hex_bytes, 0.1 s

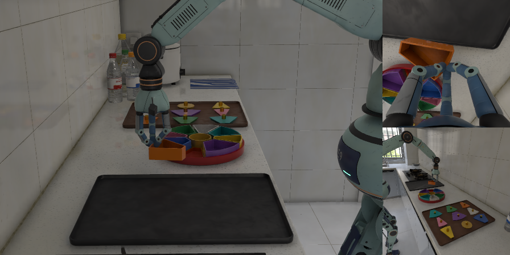R -106 417 1177, 0 100 -1, -92 1 40, 0, tips 0 -8 145, 5 4 145, -5 4 145. Base. Camera 514, 0 30 95, 100 1 0

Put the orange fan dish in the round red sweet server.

7917987F68057FA5B1C7B800800800800800800800800800800800800
